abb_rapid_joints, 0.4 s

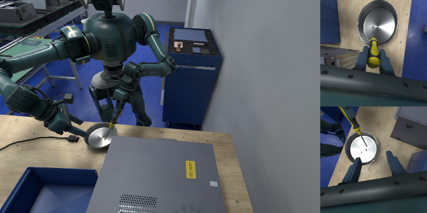R joints 100 80 -95 94 -60 82 -67, 436 -376 1083, 9 50 -86, 98 -18 0, 57. L joints 66 -9 -64 81 63 -81 109, 414 -218 1038, 5 -52 -85, -48 73 -48, 24. Torso joints 448. Camera 927 -429 1576, -54 50 -68, 65 76 4
T_ROB_R: MoveAbsJ [100.2,80.2,-94.8,93.9,-60.0,82.4,-66.5], vmax, fine, tool0;
T_ROB_R: g_MoveTo 56.9;
T_ROB_L: MoveAbsJ [65.9,-9.2,-64.1,81.1,62.5,-81.5,108.7], vmax, fine, tool0;
T_ROB_L: g_MoveTo 24.2;
Set_torso [448.1];

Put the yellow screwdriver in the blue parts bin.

T_ROB_L: MoveAbsJ [66.8,-6.7,-61.3,84.8,64.8,-80.5,109.1], vmax, fine, tool0;
T_ROB_L: g_MoveTo 0.2;
